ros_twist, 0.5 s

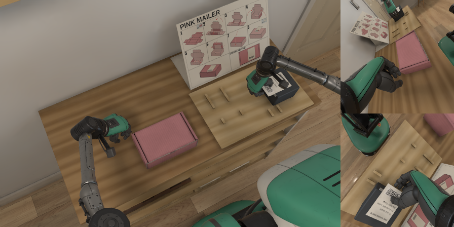R 505 -298 891, -1 -64 -77, 1 77 -64, 30, tips 15 25 125, 21 69 125, 4 69 126, -13 70 122, -28 72 110. L 547 312 940, -1 5 -100, -25 97 5, 12, tips 15 -34 124, 21 -60 125, 4 -60 126, -13 -61 121, -27 -63 109. Base. Camera 90 361 2004, 39 -21 -90, -45 -89 1

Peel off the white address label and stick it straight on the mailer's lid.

right_twist: {linear: {x: 0.001, y: -0.015, z: -0.001}, angular: {x: 0.00, y: 0.00, z: 0.00}}
right_gripper: {position: 0.014}
right_thumb: {thumb_x: 0.000, thumb_y: 0.016, thumb_z: 0.000}
right_index: {index_x: 0.000, index_y: -0.014, index_z: 0.000}
right_middle: {middle_x: 0.000, middle_y: -0.020, middle_z: 0.001}
right_ring: {ring_x: 0.000, ring_y: -0.018, ring_z: 0.000}
right_little: {little_x: 0.000, little_y: -0.019, little_z: 0.000}
left_twist: {linear: {x: 0.000, y: 0.000, z: 0.000}, angular: {x: 0.00, y: 0.00, z: 0.00}}
left_gripper: {position: 0.012}
left_thumb: {thumb_x: 0.000, thumb_y: 0.000, thumb_z: 0.000}
left_index: {index_x: 0.000, index_y: 0.000, index_z: 0.000}
left_middle: {middle_x: 0.000, middle_y: 0.000, middle_z: 0.000}
left_ring: {ring_x: 0.000, ring_y: 0.000, ring_z: 0.000}
left_little: {little_x: 0.000, little_y: 0.000, little_z: 0.000}
cmd_vel: {linear: {x: 0.000, y: 0.000}, angular: {z: 0.000}}
